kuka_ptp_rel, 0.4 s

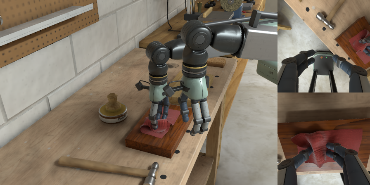R joints 0 90 172 -1 -91 135, 641 -174 53, -1 -1 -100, -71 -71 1, 34, tips 0 -37 146, 12 14 146, -12 13 146. L joints -13 101 186 0 -100 103, 633 30 161, 1 0 -100, 0 -100 0, 46, tips 0 32 146, 12 -31 147, -12 -31 147. Torso joints 664. Camera 969 613 615, -28 -84 -47, -94 34 -5

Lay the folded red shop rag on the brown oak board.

R: PTP_REL {A1 -0.08, A2 -0.17, A3 0.0, A4 0.00, A5 0.17, A6 0.08}
R: GRIP(53.0)
R: SET_thumb({thumb_x 0.0, thumb_y -12.5, thumb_z -0.1})
R: SET_index({index_x 0.0, index_y 5.4, index_z -0.2})
R: SET_middle({middle_x 0.0, middle_y 4.1, middle_z -0.8})
L: GRIP(46.6)
